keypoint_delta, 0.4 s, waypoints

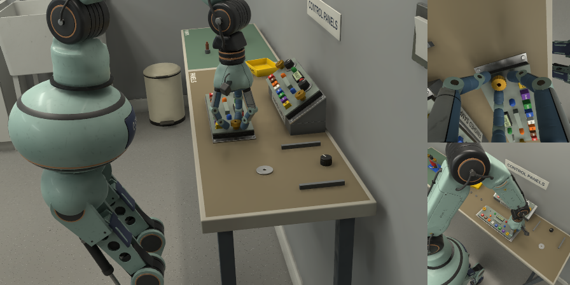R 18 502 1156, 0 100 0, -73 0 68, 32, tips 0 -24 147, 21 12 147, -21 12 146. Base. Camera 542, -3 43 90, 100 7 0

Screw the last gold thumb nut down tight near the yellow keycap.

R500500500492500505508500494t500505500i495498500m503498501 B500500500
